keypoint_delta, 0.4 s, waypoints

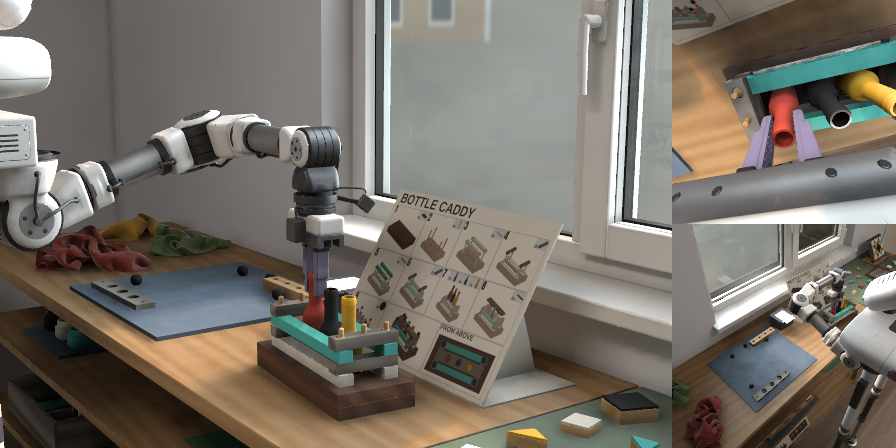R -34 389 1563, 0 100 0, 46 0 -89, 22. Base. Camera 538, 0 18 98, 100 0 0

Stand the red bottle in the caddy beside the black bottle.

R499515500511499481490499520 B500500500
